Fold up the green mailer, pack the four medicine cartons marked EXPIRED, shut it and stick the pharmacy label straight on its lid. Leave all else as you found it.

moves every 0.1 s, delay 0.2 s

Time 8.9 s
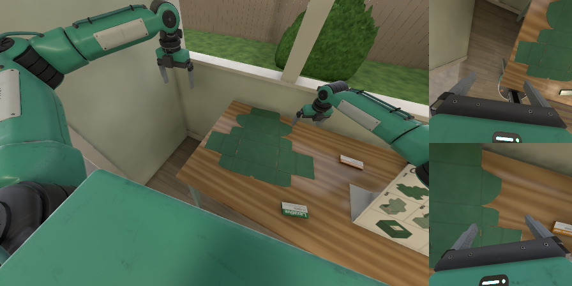C552 R619633381506598516599495488110e631569280 L461582389500600499594500466110e386539337

R500500488493509503500
R500500492496506502500
R501500496498503501500
R501499498
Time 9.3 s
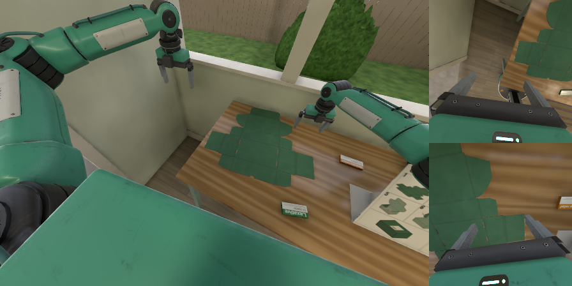C552 R619633375501600502595500469110e630569281 L461582389500600499594500466110e386539337

hold
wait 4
R500498498
hold
hold
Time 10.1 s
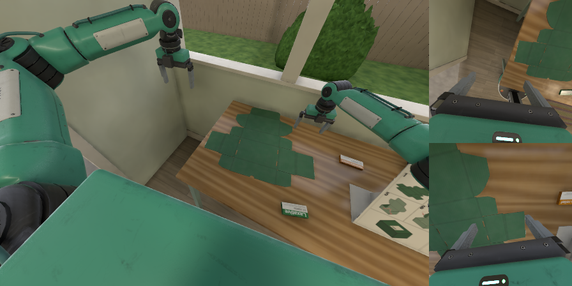C552 R619634374500600500594500466110e630569282 L461582389500600499594500466110e386539337

R500502498500500500460 L502502499500500500487
R502518498500500500460 L515516502
R503536499501500500460 L529531506500500500479
R503544500501500500460e490520505 L536538508
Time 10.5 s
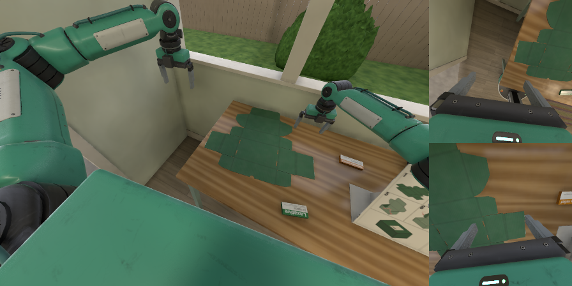C552 R619634374500600500594500466108e630570282 L462583389500600499594500466106e386539337

R503543500501500500460e489518506 L537539508501500500487
R502539499501500500460 L536539507
R502535498501500500471 L535539506501500500488
R500531498 L534538507e534515515
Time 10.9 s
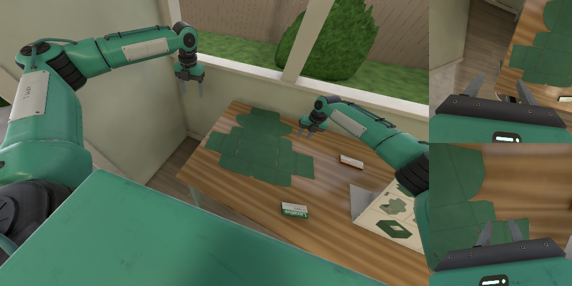C552 R620651374500600500594500466029e627577282 L476598392499600499594500466072e396544344

R500528498 L535538508500499500487e537515514
R500520499 L535538507e539518513
R500514499 L535539507501500500487e539519511
R500510499 L535538508
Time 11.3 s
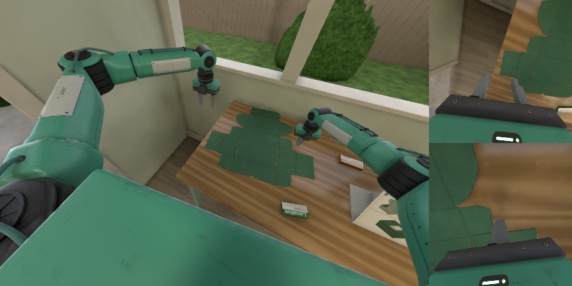C552 R621666374500600501594500466000e623585283 L491616396499600499594501467047e411551350

R500509498 L535538507501500499488
L535538507
R499507498 L535540509501500500488
L536540509e551524500
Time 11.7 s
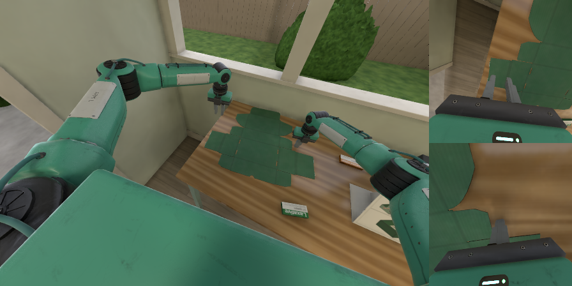C552 R621670374500600501594500466000e621587285 L506633400499600499594501467022e428559355

L535539508501500500490e549524496
L531538507e547525493
L523537506
L514535504
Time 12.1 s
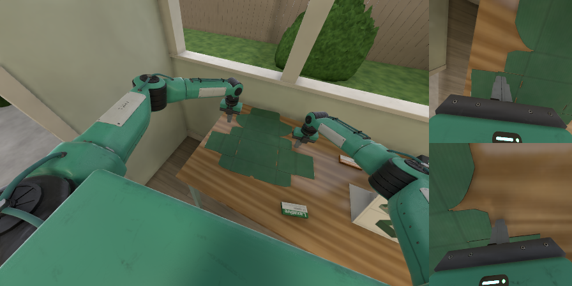C552 R621670374500600501594500466000e620587285 L522651404499600499594501467000e448570354

L506533501
L501523501
L499515500
L500511500
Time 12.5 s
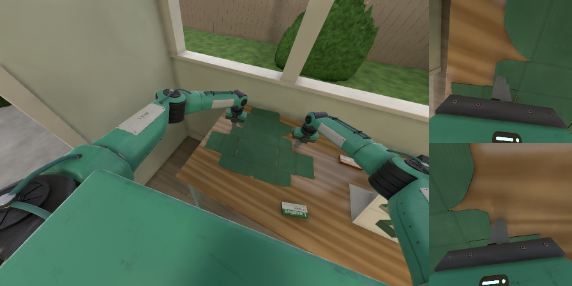C552 R621670374500600501594500466000e620587285 L529667405499600500594501466000e461580351

L500510500
L499510499
hold
hold
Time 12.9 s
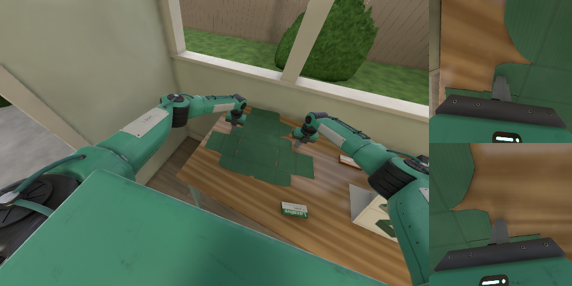C552 R621671375500600502594500466000e620587286 L529671406499600500594501466000e463583350

R495504500
R491501501
R487500502
R487500503
R492500503
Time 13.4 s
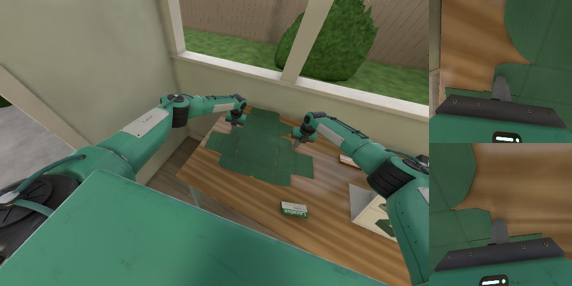C552 R619670375500600501594500466000e619587286 L528671406499600500594501466000e463583350

R495499502
R495495501 L500510499
R495489501
R493483502500500501500
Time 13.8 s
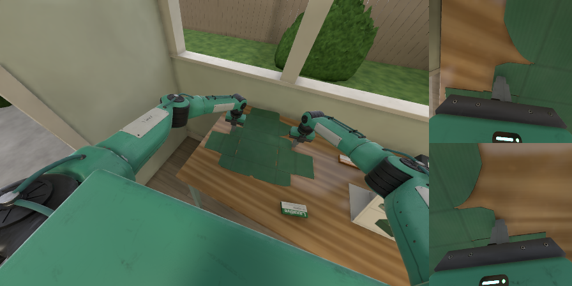C552 R617670376501600501594500466000e618587287 L528671406498600500594502467000e463583350

R490480504
R486478505
R481477507501500503500e499489505
R474482509503500507500
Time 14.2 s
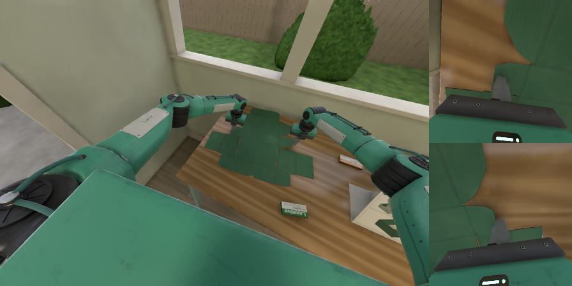C552 R616663376501600501594499466000e620585286 L528671406498600500594502466000e463583350

R468488511504499511500
R464498513504499514500
R466502513505500514500
R468506511505500513500
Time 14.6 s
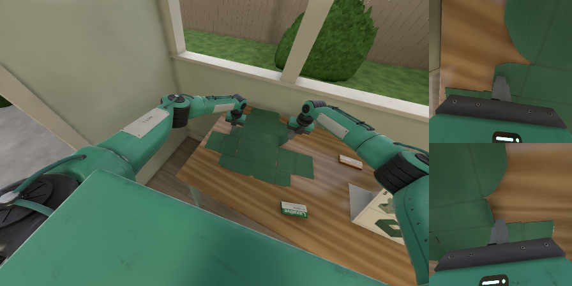C552 R605656380490599505594511467000e621582287 L529671406498600500594502466000e463583350

R471511510505500513500
R475517509504500512500
R480521507503500510500
R487521504503500507500e488513504
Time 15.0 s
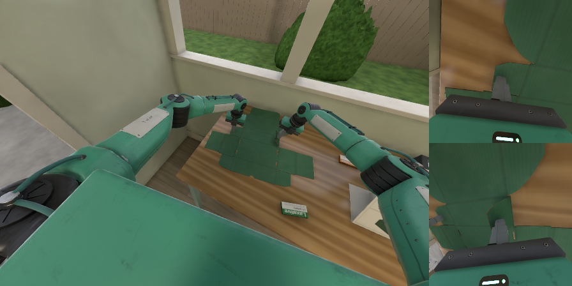C552 R592660385471595512589532468000e617588288 L529671406499600500594501466000e463583350

R492518502502500504500
R497511501
hold
R499503500
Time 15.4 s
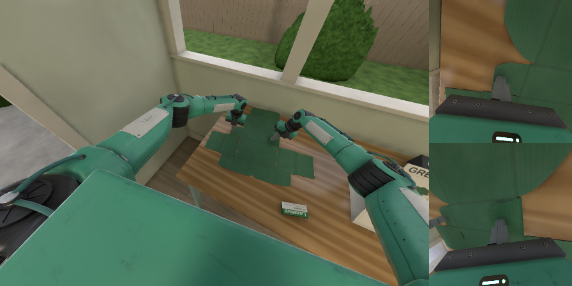C552 R588668387462591515586541469000e612594289 L529671406499600500594501466000e463583350

hold
L499508499
R499505500 L497501500
R499506500 L492493502e492494503
L483493505e486493504
L479497507e487497503
